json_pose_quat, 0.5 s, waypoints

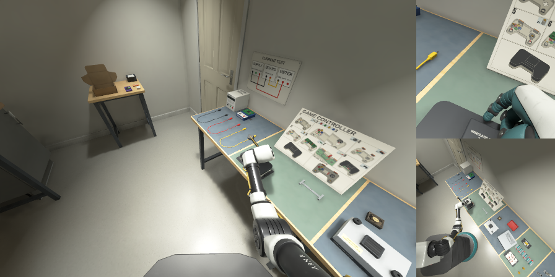R 634 -310 64, 33 15 -93, 51 -86 4, 33, tips 17 15 124, 16 82 126, 7 44 68, -10 42 59, -22 40 54. Base. Camera 87 -4 691, 75 -1 -66, -1 -100 0
{"arm": {"position": [0.634, -0.310, 0.064], "rotation": [0.027, -0.947, -0.263, -0.183], "gripper": 0.033, "thumb": [0.017, 0.015, 0.124], "index": [0.016, 0.082, 0.126], "middle": [0.007, 0.044, 0.068], "ring": [-0.010, 0.042, 0.059], "little": [-0.022, 0.040, 0.054]}, "base": [0.000, 0.000, 0.000]}

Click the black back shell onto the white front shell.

{"arm": {"position": [0.633, -0.310, 0.079], "thumb": [0.014, 0.014, 0.124], "index": [0.016, 0.079, 0.126], "middle": [0.006, 0.044, 0.074], "ring": [-0.010, 0.041, 0.066], "little": [-0.021, 0.039, 0.059]}}
